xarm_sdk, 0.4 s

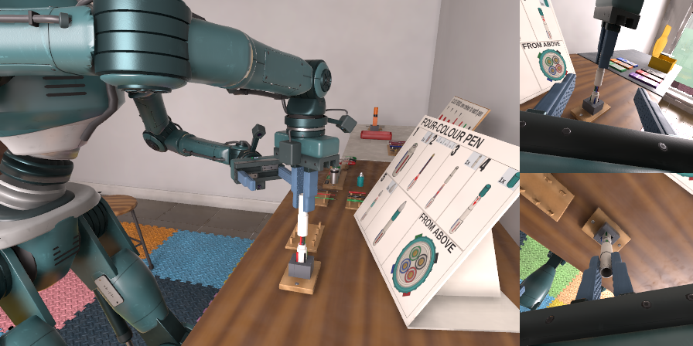R 464 88 148, 0 0 -100, 82 -57 0, 15. L 380 183 149, 61 -80 -2, -80 -61 0, 79. Base. Camera 569 -506 377, -29 92 -28, 96 30 -1
right.set_servo_cartesian([464.1, 87.5, 148.1, 180.0, -0.3, 55.1])
right.set_gripper_position(114)
left.set_servo_cartesian([380.4, 183.3, 149.2, 177.0, -89.0, -49.6])
left.set_gripper_position(614)
base.move(0.0, 0.0, 0.0)

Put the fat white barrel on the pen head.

right.set_servo_cartesian([464.0, 87.5, 137.4, 180.0, -0.3, 55.1])
right.set_gripper_position(80)
left.set_servo_cartesian([380.4, 183.2, 149.2, 177.4, -89.0, -50.1])
